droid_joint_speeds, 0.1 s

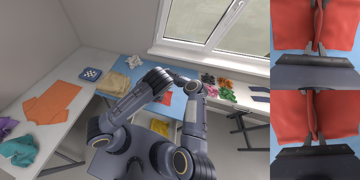R joints -3 82 23 48 -45 68 -144, 609 -39 795, -9 1 -100, 5 100 0, 22. L joints -49 72 -28 96 9 13 25, 483 -33 797, 28 -2 -96, -5 -100 0, 22. Torso joints 554. Base. Camera 41 22 1556, 53 18 -83, 32 -95 0

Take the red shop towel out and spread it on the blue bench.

[0.00, 0.00, 0.00, 0.00, 0.00, 0.00, 0.00, 0.83, 0.00, 0.00, 0.00, 0.00, 0.00, 0.00, 0.00, 0.83, 0.000, 0.000, 0.000, 0.00]
